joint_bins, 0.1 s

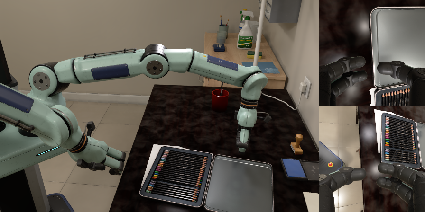R joints -22 51 19 101 -11 35 -11, 452 236 150, -15 51 -85, 79 58 21, 20, tips 0 -22 159, 15 20 160, -15 20 160. L joints 41 60 -23 35 -10 90 45, 566 748 49, 8 -15 -98, 59 -79 17, 20, tips 0 22 159, 15 -21 161, -15 -21 161. Torso joints 469. Camera 1155 -83 785, -70 52 -48, 60 80 -2

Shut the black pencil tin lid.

128 128 128 128 128 128 128 35 128 128 128 128 128 128 128 128 128 128 129 128 127 128 129 128 34 128 128 128 128 128 128 128 128 128 128
